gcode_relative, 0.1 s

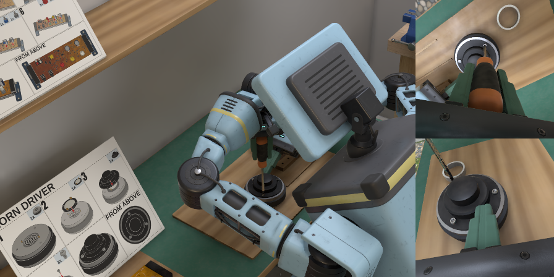R 488 -89 68, -1 84 -54, 100 1 1, 0. L 443 -12 200, -1 1 -100, 70 71 0, 29. Base. Camera -456 1145 1360, 55 -58 -60, -76 -64 -7

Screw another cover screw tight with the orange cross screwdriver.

T2 G91 G1 X0.0 Y-0.1 Z1.0 A0.0 B0.0 C0.0 S0.0
